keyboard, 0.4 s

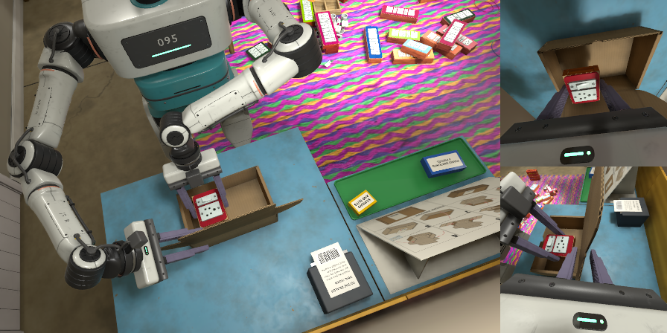R -190 757 186, 62 71 34, 33 16 -93, 32. L -180 803 286, 12 93 -35, 94 0 33, 75. Base. Camera 917, -8 89 45, 100 9 0

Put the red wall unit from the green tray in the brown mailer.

R> x4 L> f13 s2 x2
